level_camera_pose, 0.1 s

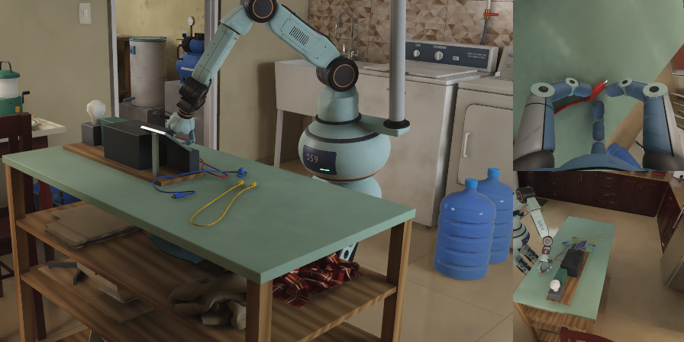R -281 554 2174, -33 85 41, 41 -26 87, 23, tips 0 -20 133, 17 10 133, -17 10 133. Base. Camera 565, 1 28 96, 100 -3 0
R430638794467585541541474587023t500500500i500500500m500500500 B500500500

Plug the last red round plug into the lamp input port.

R430639794467585541541474587023t500501499
